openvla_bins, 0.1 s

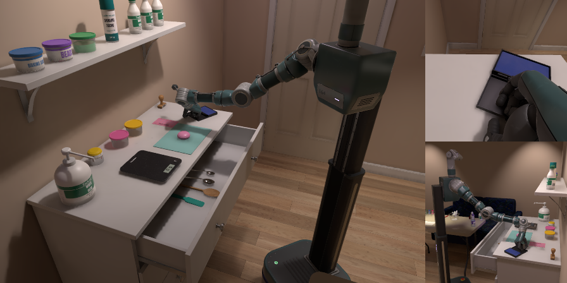R -132 -142 1760, -29 64 72, 77 -29 57, 10, tips 17 29 106, 18 65 108, 6 43 74, -10 40 66, -21 39 60. Camera 1727, 0 -86 -51

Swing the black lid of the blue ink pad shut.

128 128 128 129 130 127 7 128 128 128 128 128 128 128 128 128 128 128 128 128 128 128
